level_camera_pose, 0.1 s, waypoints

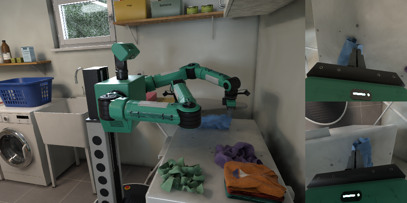R 152 439 1273, 7 96 28, 23 -29 93, 2. L 439 440 1201, 5 97 25, -22 25 -94, 2. Base. Camera 551, -2 26 97, 100 6 0
R538610568507596528523471593002 L610610550505597525478525406002 B500500500

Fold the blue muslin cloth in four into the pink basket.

R538613565507595529522470593001 L608613547506596526478526406000
